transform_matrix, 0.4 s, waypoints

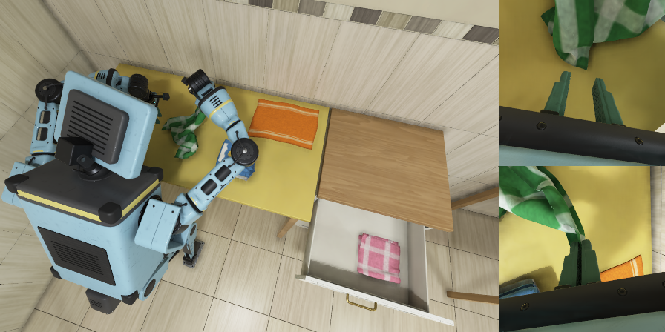R 620 -177 995, 35 9 -93, 94 -2 34, 2. L 523 69 916, 1 1 -100, -97 -24 -1, 30. Base. Camera 5 -551 1787, 41 13 -90, 28 -96 -1
right matrix: -0.013 0.938 0.345 0.620 0.996 -0.020 0.092 -0.177 0.093 0.345 -0.934 0.995; gripper: 0.002
left matrix: 0.236 -0.972 0.011 0.523 -0.972 -0.236 0.007 0.069 -0.004 -0.012 -1.000 0.916; gripper: 0.030
base: 0.000 0.000 0.000

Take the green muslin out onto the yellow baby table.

right matrix: -0.013 0.939 0.345 0.620 0.996 -0.020 0.092 -0.177 0.093 0.344 -0.934 0.995; gripper: 0.004
left matrix: 0.258 -0.966 -0.011 0.524 -0.966 -0.258 0.001 0.062 -0.004 0.010 -1.000 0.903
